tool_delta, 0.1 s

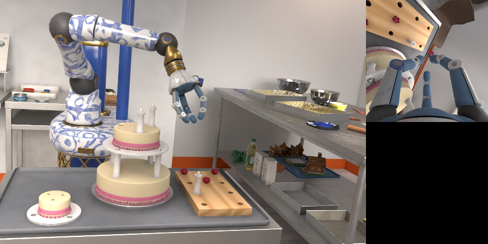R 56 229 1132, 43 81 -40, 16 -51 -85, 28, tips 0 -15 146, 14 8 147, -31 18 147. Base. Camera 480, 2 21 98, 100 -9 0

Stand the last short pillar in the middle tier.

R487475546500500500501i500500500m501500500 B500500500
